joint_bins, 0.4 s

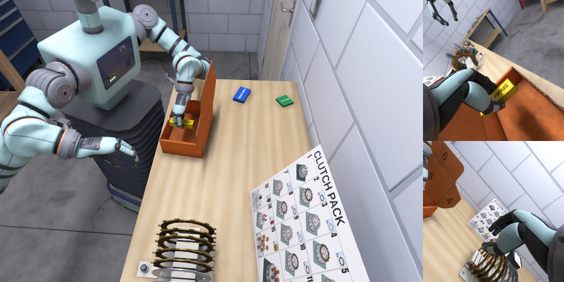R joints 6 72 38 125 114 -84 28, 421 -361 267, 33 17 -93, 83 42 37, 26, tips 13 20 104, 18 59 105, 4 59 105. L joints 60 17 -38 113 93 -110 40, 392 -70 116, 0 0 -100, -24 97 0, 19, tips 12 -21 104, 18 -52 106, 3 -53 105. Torso joints 230. Base. Camera 751 -576 745, -27 58 -77, 91 41 -1

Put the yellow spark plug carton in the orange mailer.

128 128 128 128 128 128 128 81 128 128 128 128 128 128 128 128 128 119 127 125 127 118 133 120 13 127 128 129 128 128 128 128 128 128 128 128 128 128
